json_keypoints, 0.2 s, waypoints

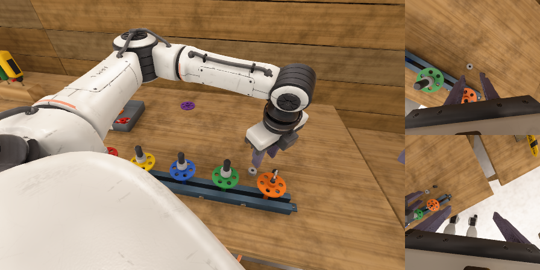R 503 -70 293, 0 0 -100, 0 -100 0, 128. L 482 212 118, 24 14 -96, 96 -20 21, 44. Base. Head 49 42. Camera 125 63 515, 49 56 -67, 75 -66 0
{"right": {"points": [503.1, -69.7, 412.8, 503.4, 4.4, 292.8, 503.4, -143.6, 292.7]}, "left": {"points": [453.2, 195.7, 233.1, 512.2, 205.7, 124.4, 451.4, 218.4, 111.1]}, "base": [0.0, 0.0, 0.000], "head": [0.854, 0.733]}

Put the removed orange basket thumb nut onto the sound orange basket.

{"right": {"points": [503.3, -69.9, 412.7, 503.4, 4.2, 292.8, 503.4, -143.8, 292.7]}, "left": {"points": [481.0, 224.3, 208.8, 526.6, 240.3, 94.5, 465.2, 226.6, 85.7]}}
